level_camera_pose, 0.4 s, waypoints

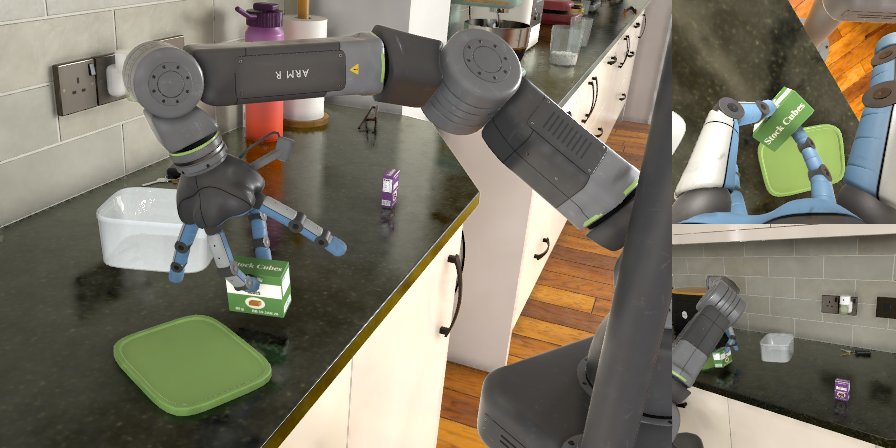R -78 399 791, 38 92 11, -21 21 -96, 31, tips 0 -24 146, 110 0 133, 0 22 146, -110 0 133. Camera 477, 2 39 92, 100 -4 0
R481600448538592511479521404031t500500500i500500500m500500500r500500500

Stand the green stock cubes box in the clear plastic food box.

R479585449537592516488521403016t500508497i491500507m500490495r509500507
